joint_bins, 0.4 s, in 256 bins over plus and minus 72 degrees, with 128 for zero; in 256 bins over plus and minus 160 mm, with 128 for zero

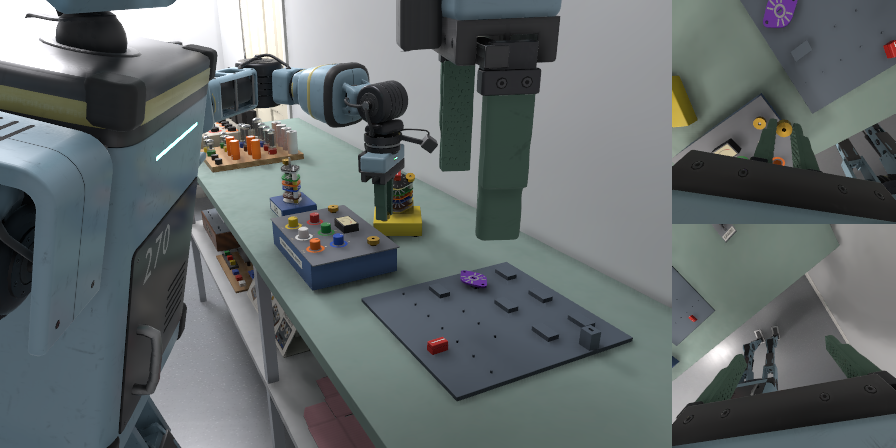R joints -3 139 35 99 137 -90 32, 398 -312 441, 0 0 -100, 0 -100 0, 110. L joints 105 76 -95 118 -91 86 19, 384 380 158, 1 -1 -100, -40 -92 0, 20. Torso joints 491. Base. Camera 325 -639 547, -3 93 -37, 100 2 -4

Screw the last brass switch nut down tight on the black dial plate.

128 128 128 128 128 128 128 255 127 154 132 130 129 130 123 33 128 128 128 128
